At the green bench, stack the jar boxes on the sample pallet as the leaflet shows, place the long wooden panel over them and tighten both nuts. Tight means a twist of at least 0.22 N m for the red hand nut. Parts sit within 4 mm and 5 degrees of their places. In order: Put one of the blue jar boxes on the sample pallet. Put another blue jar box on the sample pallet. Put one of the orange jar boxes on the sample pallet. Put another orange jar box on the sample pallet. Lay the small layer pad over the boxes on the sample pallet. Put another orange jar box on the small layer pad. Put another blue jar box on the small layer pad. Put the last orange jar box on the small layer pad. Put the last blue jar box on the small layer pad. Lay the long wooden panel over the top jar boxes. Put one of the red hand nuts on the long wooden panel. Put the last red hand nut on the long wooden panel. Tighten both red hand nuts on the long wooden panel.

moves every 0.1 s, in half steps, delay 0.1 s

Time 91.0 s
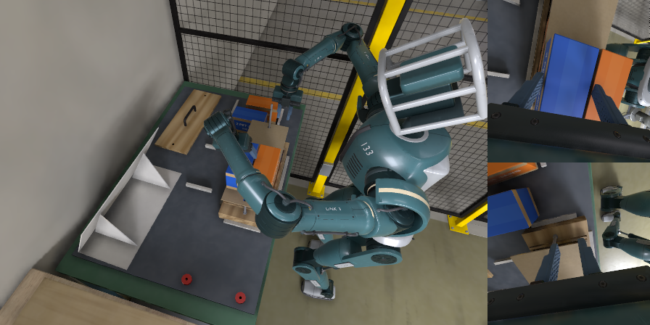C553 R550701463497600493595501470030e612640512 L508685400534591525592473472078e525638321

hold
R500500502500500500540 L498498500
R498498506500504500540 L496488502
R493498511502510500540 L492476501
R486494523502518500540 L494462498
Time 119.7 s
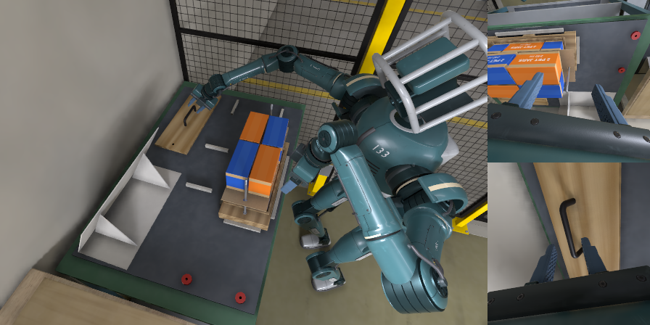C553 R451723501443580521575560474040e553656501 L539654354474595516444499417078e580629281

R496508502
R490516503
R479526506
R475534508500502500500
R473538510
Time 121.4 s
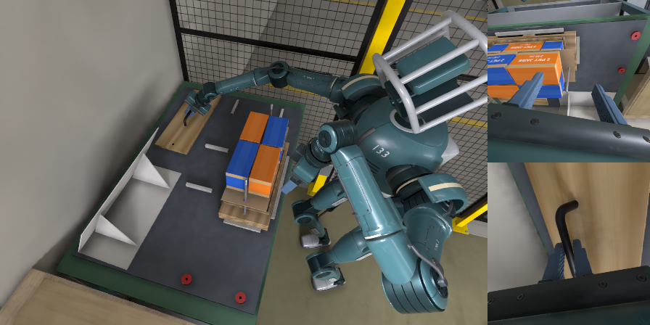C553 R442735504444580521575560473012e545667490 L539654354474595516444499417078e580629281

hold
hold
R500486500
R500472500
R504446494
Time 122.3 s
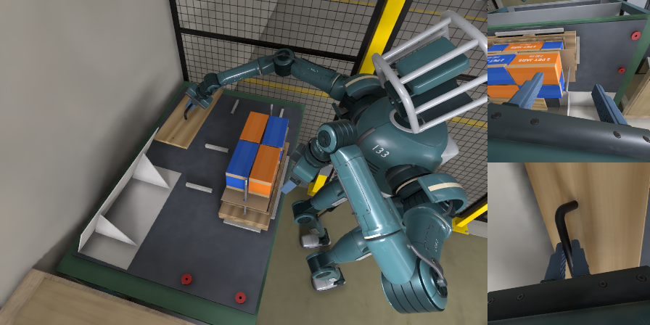C553 R447719500443580521575560474011e549657496 L539654354475595516444499417078e580629281

R553426440500498500500
R555428438e532462527
R555430436e528464520
R557430436e529468518
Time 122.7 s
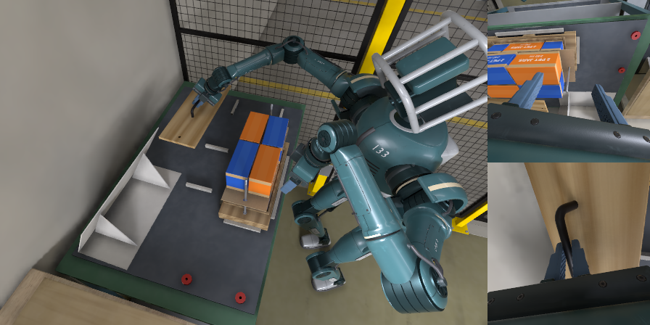C553 R458704487443580521575560474011e557648504 L539654354475595516444499417078e580629281

R557430436e521472512
R557428440500498500500e519474510
R559426441500496500500e517474507
R559426441e516472503
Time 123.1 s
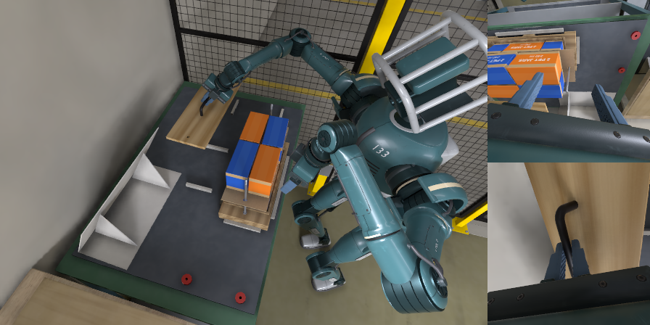C553 R470689474443580521576560475011e562642506 L539654354475595516444499417078e580629281

R559428443
R561430441
R563434437
R564440431500498502500
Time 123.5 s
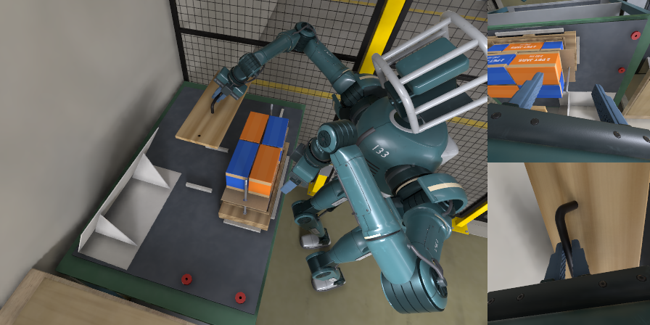C553 R483675462443580520576560475011e564636506 L539654354475595516444499417078e580629281

R564448427
R566458425500496500500e494460473
R567466421
R567474417
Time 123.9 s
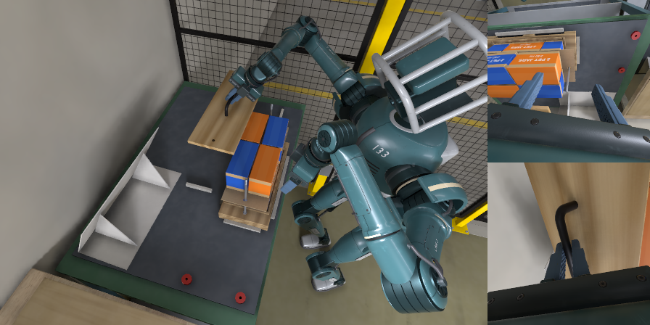C553 R498664444442579519576561476011e563627501 L539654354474595516444499417078e580629281

R567482413
R565488413500498500500
R565494415e481458438
R561502419e483460436
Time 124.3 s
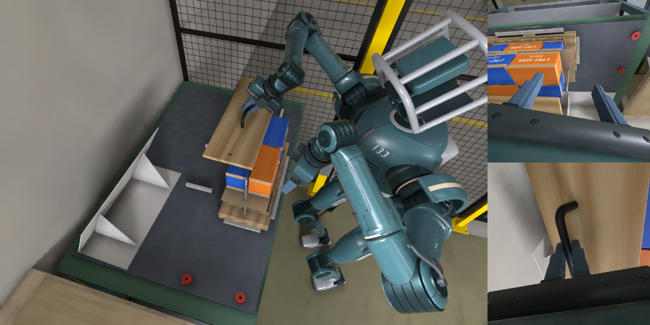C553 R510662428442579519576561476011e559621492 L539654354474595516444499417078e580629281

R552510428e483470438
R536516451e486484455
R520516474500498500500e490494475
R509510489e495498490
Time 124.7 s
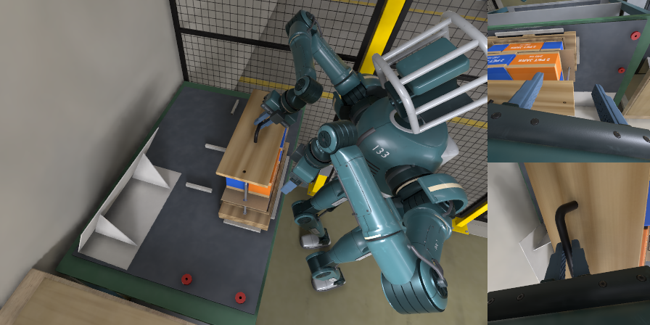C553 R519665415442579519576561476011e556614480 L539654354475595516444499417078e580629281

Re498498496
hold
hold
R502500500502498498500
R502502500
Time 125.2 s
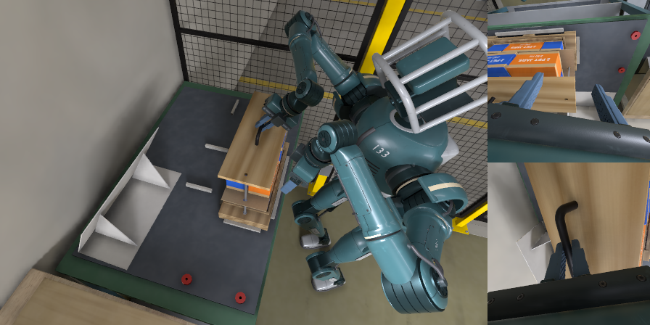C553 R520666414442580518576561476011e555614479 L539654354474595516444499417078e580629281

R502504500500500498500
R502504500500500498500
R502506502
R502506500
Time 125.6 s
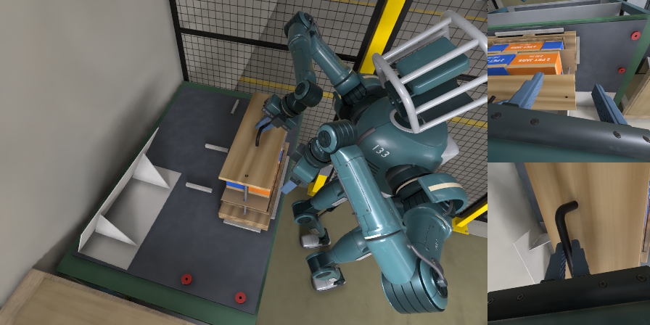C553 R520667414444581518577559478011e554615479 L539654354474595516444499417078e580629281

R502508500
R502508500
R500508500
R500508500
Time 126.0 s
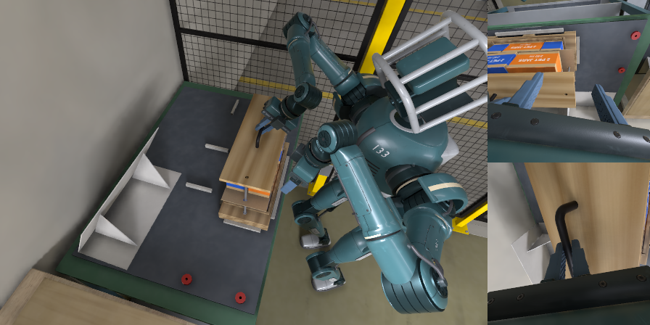C553 R520669414444580518577559478011e554615479 L539654354474595516444499417078e580629281

R502506498
R502506500
hold
hold
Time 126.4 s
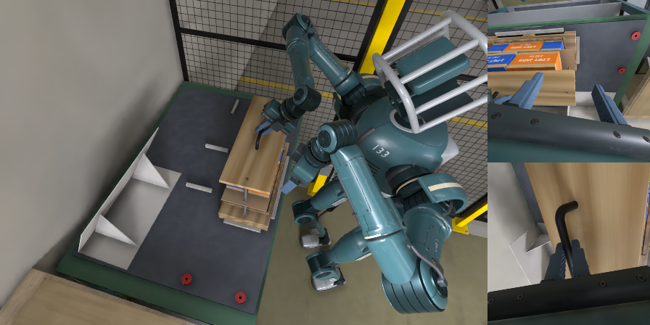C553 R520672414444581518577559478011e553616479 L539654354474595516444499417078e580629281

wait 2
R502500498
R502504498
R500506498
R500504500
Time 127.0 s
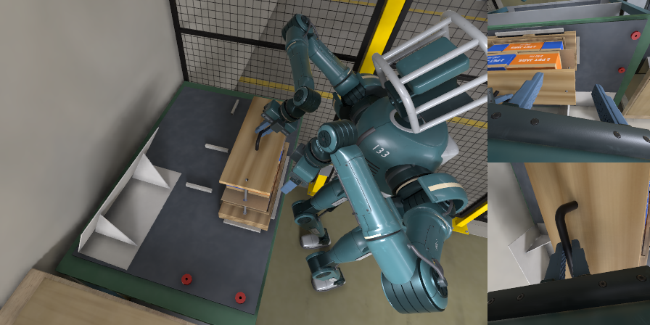C553 R520673414444581518577559478011e553617478 L539654354474595516444499417078e580629281

R502504500
R502504500
R502504498
R500504498
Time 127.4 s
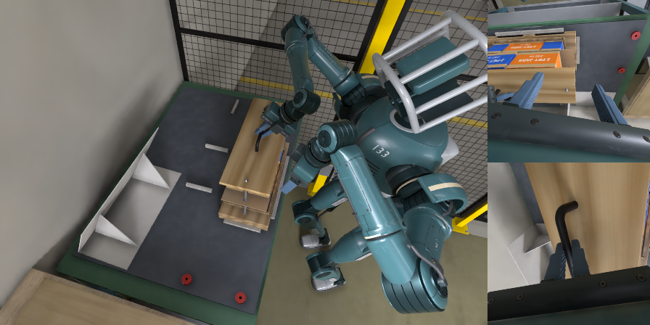C553 R520674414444581518577559478011e552617478 L539654354474595516444499417078e580629281

R500504500
R502502500
R502502500
hold
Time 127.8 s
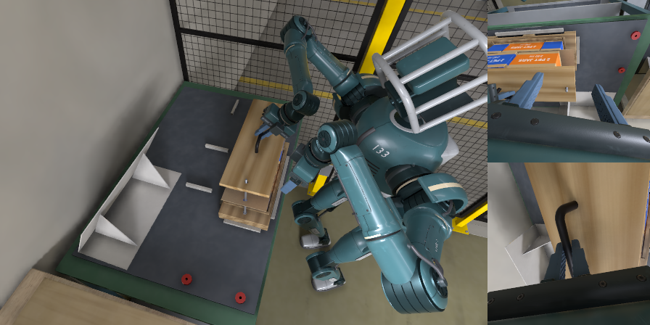C553 R520676414444581519577559478011e552618478 L539654354474595516444499417078e580629281

R500502500
R502502500
hold
hold
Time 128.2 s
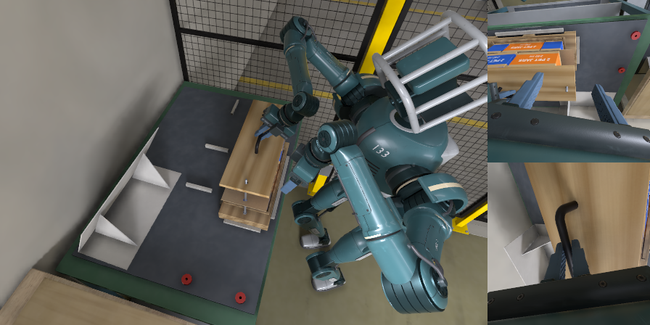C553 R520677414444580518577559478011e551618478 L539654354474595516444499417078e580629281

hold
R500502500500500498525
hold
hold
hold
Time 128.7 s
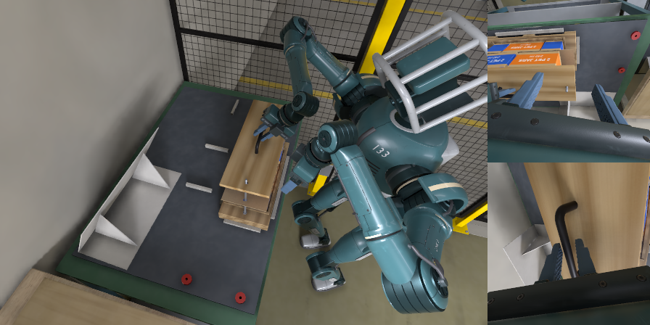C553 R520677414444581519578559478027e551618478 L539654354474595516444499417078e580629281

hold
hold
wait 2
R506494498 L498504496500496500472
R512484495 L495510492498490498500
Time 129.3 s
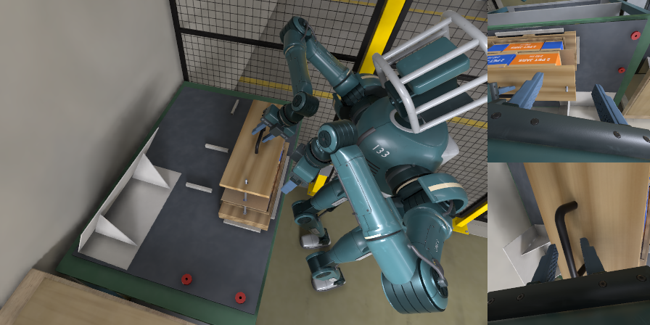C553 R520677414444581519578559478036e551618478 L539654354474595516444499417076e580629281

R519474493 L491518483496480494500
R525468492498500496500 L490524477497472492500
R529466492495496488500 L486528473497468492500
R533468495494494479500e515492515 L484532469497466492500
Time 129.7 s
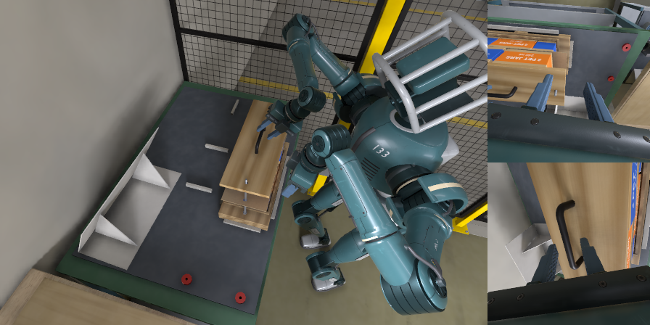C553 R525671413446582517579557477036e553616478 L537659350477597510459500409050e580630281

R534478501494494477500e514496521 L486532469497464490500
R534486507494494479500 L486532471497462490500
R525494508495494484500 L486532471497464490500
R515498507499496490500 L486532471499464490500
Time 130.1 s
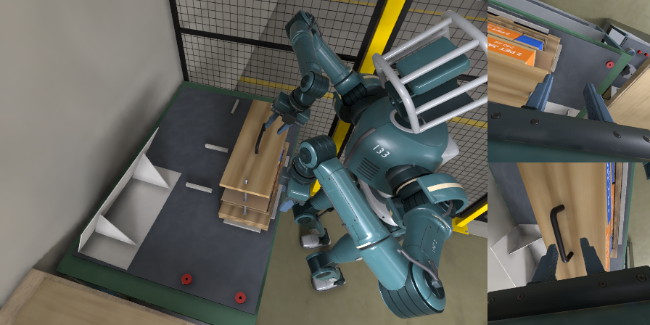C553 R532666413459590511588543479036e556615482 L534666344482598502485499401050e580631280

L486532471501464490500
L486534471501464490500
R500500500 L486532471501464490500e500506498
L486532473501464490500
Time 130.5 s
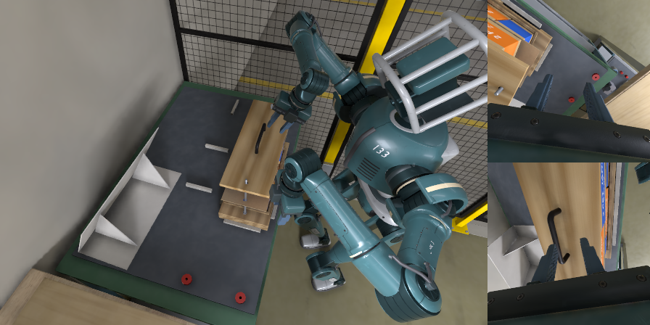C553 R533666414461592510589540480036e556616483 L531673337490599498513500401050e579634279

L486530473503464490500
L486532473503464490500
L486532473505464490500
L486532473505464490500
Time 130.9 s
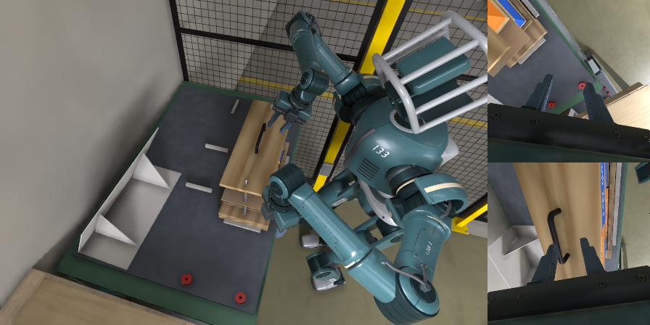C553 R533666414461592510589540480036e556616483 L528680331498600499539499408050e579637278

L486532475505464490500
L486532475505464492500
L486532475507464493500
L486532475507464493500
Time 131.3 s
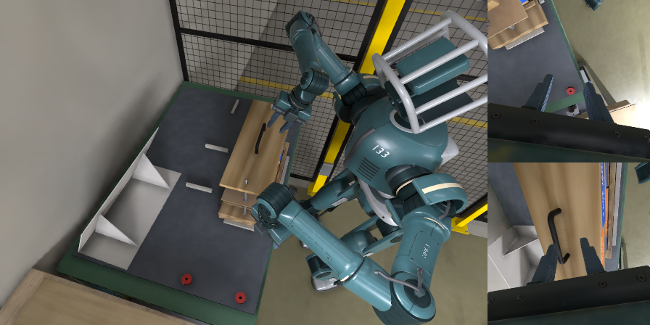C553 R533666414461592510589540480036e556616483 L525687326505600503563499422050e579640277

L484532475509464493500
L484532477508464495500e505512492
L486532477508464495500e509510491
L486532477508464495500
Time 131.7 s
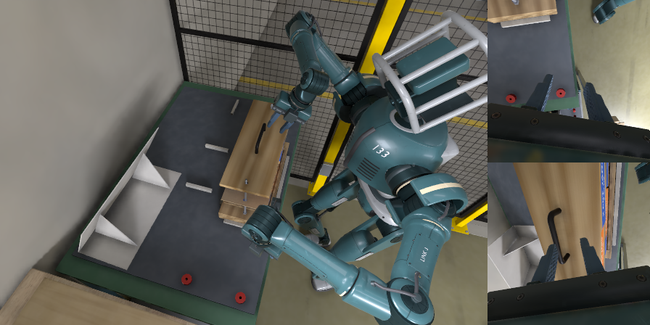C553 R533666414461592510589540480036e556616483 L521694321508599511582500442050e580644275

L484532475508464495500
L482532474510464497500
L482532476510464497500
L484532477510464497500
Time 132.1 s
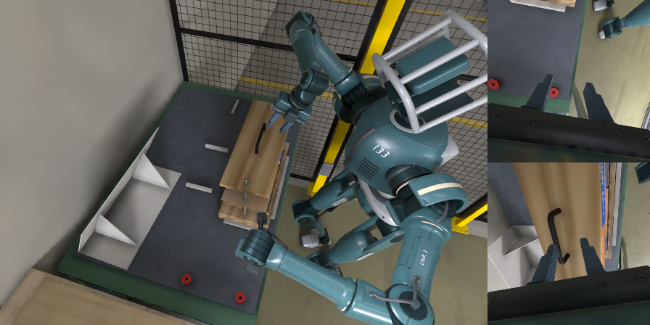C553 R533666414461592510589540480036e556616483 L518701315508598520594500466050e581648273

L484532477510464499500
L482532476510464499500
L482532476510464501500
L482532478510464501500
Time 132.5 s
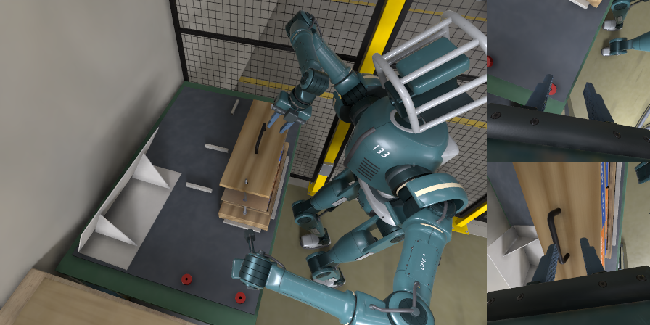C553 R533666414461592510589540480036e556616483 L514708310503596529600499493050e583652271

L482532476510464501500
L482534476510464501500
L482534476510464503500
L482534478510464505500
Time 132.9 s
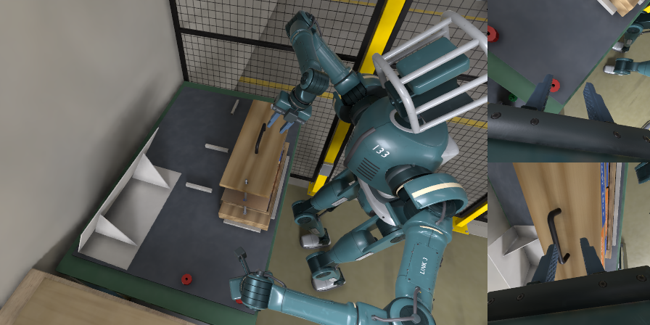C553 R533666414461592510589540480036e556616483 L509716305492593537597499524050e587658269

L482534478510464505500
L484536479510464505500e513512491
L485536481510466505500e517508491
L487532487508470505500
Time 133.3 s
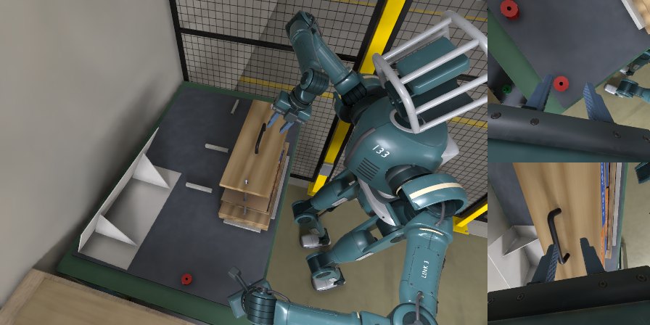C553 R533666414461592510589540480036e556616483 L506723300480590539589500546050e589660267

L493524491504478504500
L496514496502486502500
L500508500502494500500
hold
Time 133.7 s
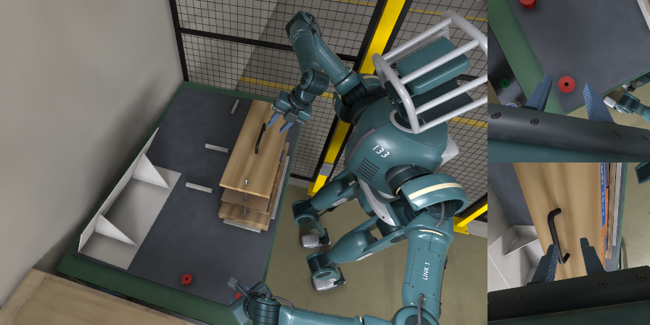C553 R533666414461592510589540480036e556616483 L504728299472588538581500559050e592662266

hold
hold
L500502500500504502500
L500504500500510502500
L500510500500516500500
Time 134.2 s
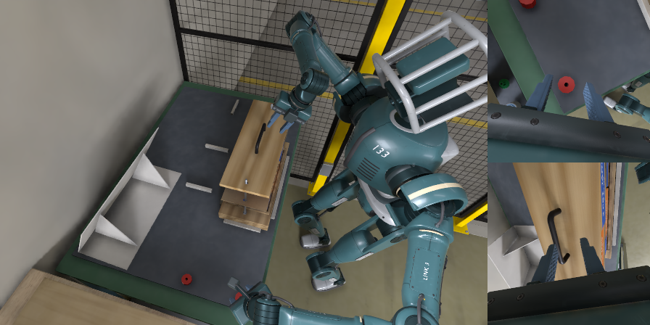C553 R533666414461592510589540480036e556616483 L504728299472588539582500558050e592662266

L498514502500522500500
L500516502500522500500
L500518500500520500500
L500528500500514500500
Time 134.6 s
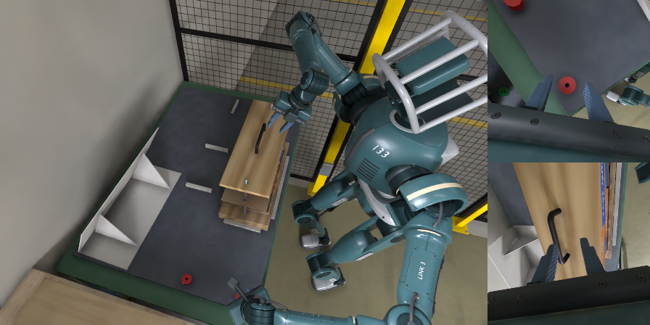C553 R533666414461592510589540480036e556616483 L504731299478588543589500546050e589664267

L500540500
L500538502
L500528500
L500514500
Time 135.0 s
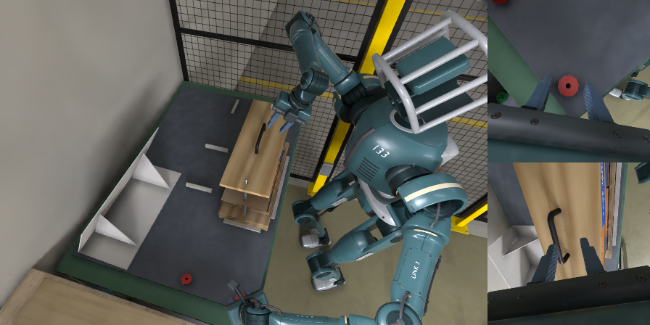C553 R533666414461592510589540480036e556616483 L504738299481588544592500540050e586668269

hold
L500500500
L500500500500500500460
L500500498500500500460
L500500498500500500460
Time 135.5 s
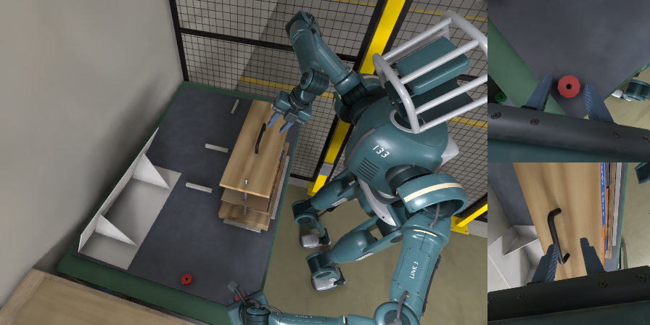C553 R533666414461592510589540480036e556616483 L504740299481588544592500540044e586669269

L500500500500500500460
hold
hold
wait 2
L500488500
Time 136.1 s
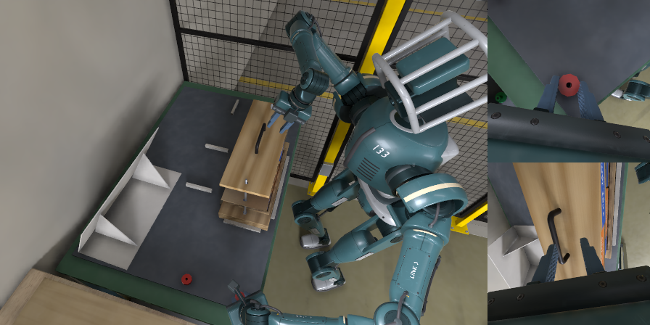C553 R533666414461592510589540480036e556616483 L504740299481588544592500540030e586669269

L500472502
L501450508
L504432520
L507418535500498500500
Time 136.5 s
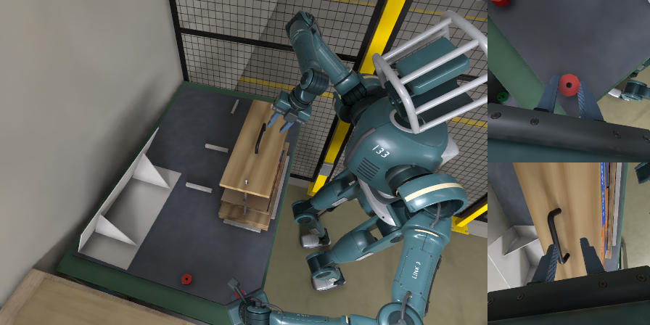C553 R533666414461592510589540480036e556616483 L505734300481588544592500540030e587666269

L508414549500494500500
L509414559500492500500e508458497
L509416563500490500500e504460498
L511418563500490500500e500462502
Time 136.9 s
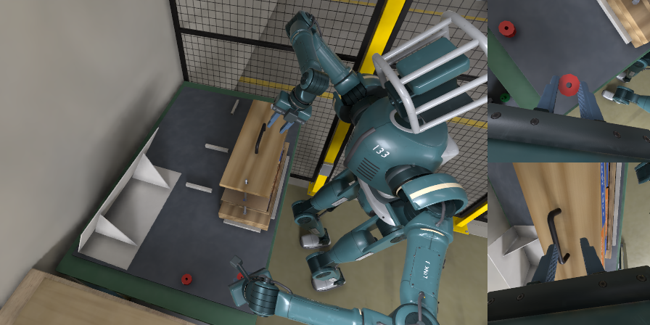C553 R533666414461592510589540480036e556616483 L507713312478588542590501545030e590656267

L511420565502492500500
L513422567502492498500
L513420567500490498500
L515422567500490500500
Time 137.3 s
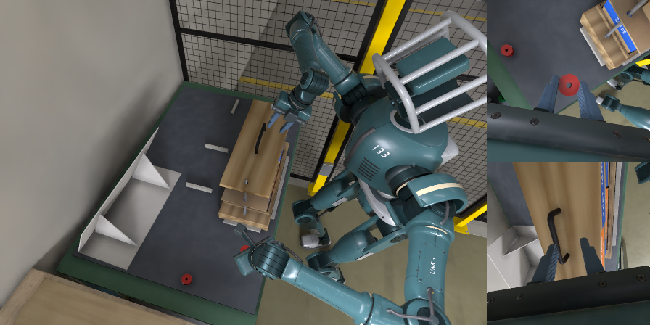C553 R533666414461592510589540480036e556616483 L509698324475588541587501550030e589651268

L515422569500492500500
L514428573500492500500
L514436579502490500500e476454528
L509444587502492500500
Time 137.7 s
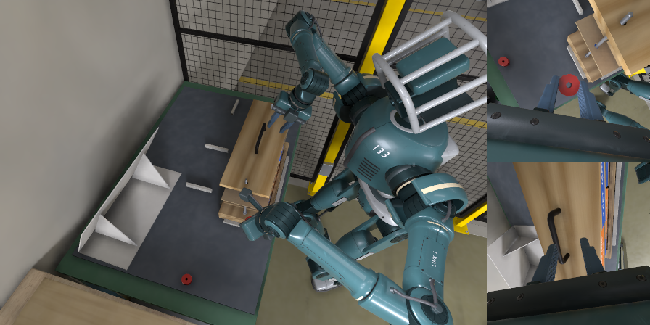C553 R533666414461592510589540480036e556616483 L512681339473588539583501556030e585642272

L503452591500494500500
L499464584
L498476572
L498494548
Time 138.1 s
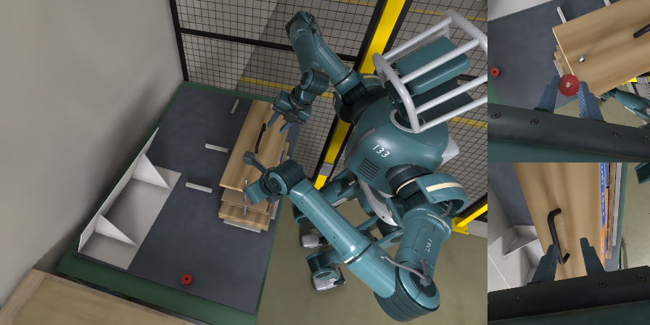C553 R533666414461592510589540480036e556616483 L513670360471588537580501560030e576632283

L500508526
L499510510
hold
hold
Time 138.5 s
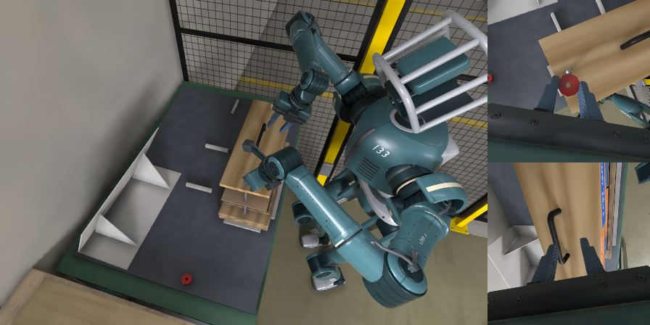C553 R533666414461592510589540480036e556616483 L513671365471588538580501560030e574632285

hold
L496502504
L491506509500502500500
L487508515498504500500
L485508517498504502500
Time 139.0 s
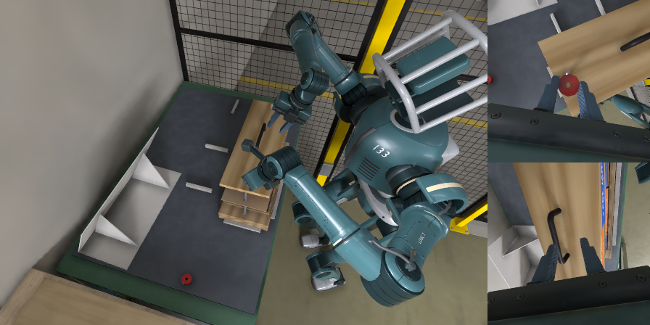C553 R533666414461592510589540480036e556616483 L512672366471588538580501560030e573632286

L485508517
L487506511500502500500
L494506506
L498506502
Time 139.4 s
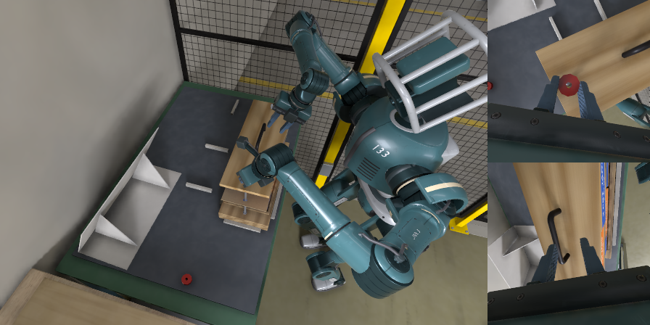C553 R533666414461592510589540480036e556616483 L509673369471588538582502558030e570633289

L500506500
L500504500
L500504500
L500506500e502496500
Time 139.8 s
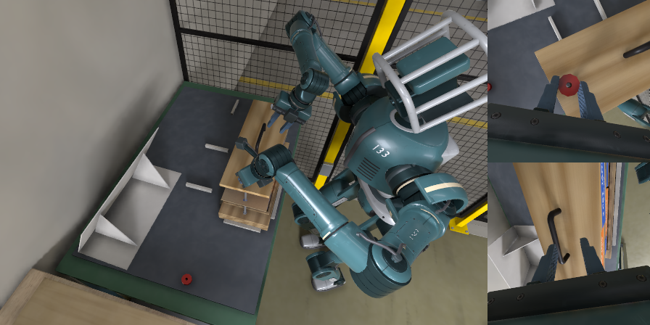C553 R533666414461592510589540480036e556616483 L509674370472588538582502558030e570633290

L500506500
L500506500
hold
hold
